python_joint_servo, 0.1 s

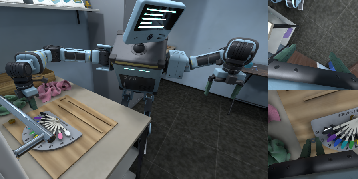R joints 141 69 -103 88 95 -92 42, 532 -485 79, 0 0 -100, 41 91 0, 16. L joints 35 111 22 112 118 -101 29, 391 436 232, 0 0 -100, 0 100 0, 110. Torso joints 264. Base. Camera 1006 107 548, -86 -12 -50, -17 98 7
right.servo_j([2.462, 1.204, -1.790, 1.531, 1.664, -1.603, 0.736])
right.gripper.move(0.016)
left.servo_j([0.610, 1.935, 0.392, 1.959, 2.058, -1.755, 0.510])
left.gripper.move(0.110)
torso.move(0.264)
base.move(0.000, 0.000, 0.000)

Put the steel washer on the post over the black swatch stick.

right.servo_j([2.492, 1.108, -1.802, 1.587, 1.704, -1.606, 0.460])
right.gripper.move(0.000)
left.servo_j([0.613, 1.936, 0.394, 1.957, 2.061, -1.759, 0.510])
torso.move(0.262)
